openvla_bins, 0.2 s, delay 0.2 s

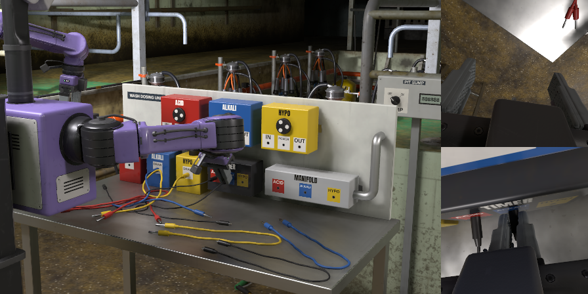R 16 99 1987, 30 69 66, 85 11 -51, 11. L -485 -111 2004, -14 96 23, -11 21 -97, 94. Base. Camera 610, 0 -98 -22

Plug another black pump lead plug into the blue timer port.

127 129 127 128 128 128 71 128 128 128 128 128 128 255 128 128 128
